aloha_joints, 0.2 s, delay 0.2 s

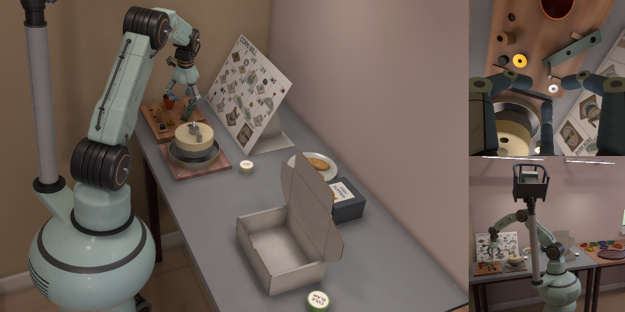R joints -32 37 81 1 51 58, 494 333 121, 4 11 -99, 89 -45 -1, 43, tips 0 -30 132, 25 15 133, -25 15 132. Torso joints 291. Base. Camera -474 -962 1082, 55 58 -60, 74 -67 3
[-0.558, 0.637, 1.416, 0.011, 0.897, 1.017, 0.30, 0.000, -0.030, 0.132, 0.025, 0.015, 0.133, -0.025, 0.015, 0.132, 0.291, 0.000, 0.000, 0.000]

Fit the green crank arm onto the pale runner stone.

[-0.558, 0.646, 1.408, 0.020, 0.888, 1.025, 0.30, 0.000, -0.030, 0.132, 0.025, 0.015, 0.133, -0.025, 0.014, 0.133, 0.292, 0.000, 0.000, 0.000]
